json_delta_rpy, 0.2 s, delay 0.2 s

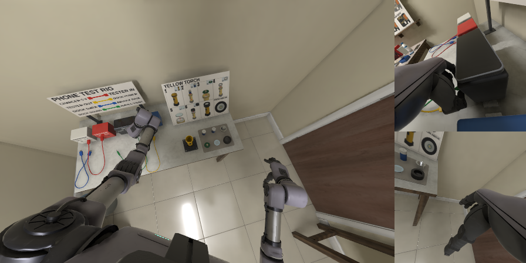R 383 -325 132, 0 0 -100, 100 0 0, 96, tips 15 -12 123, 26 105 124, 5 106 125, -16 106 122, -40 102 103. L 405 507 33, 10 11 -99, 75 -66 0, 6, tips 15 -32 108, 22 -61 109, 5 -44 73, -11 -41 65, -27 -38 58. Base. Head 17 69. Camera 214 17 876, 35 11 -93, 30 -96 0

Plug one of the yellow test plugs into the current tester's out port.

{"left": {"position": {"x": -9.5, "y": -6.3, "z": 14.6}, "little": {"little_x": 0.4, "little_y": 0.2, "little_z": 1.5}}}
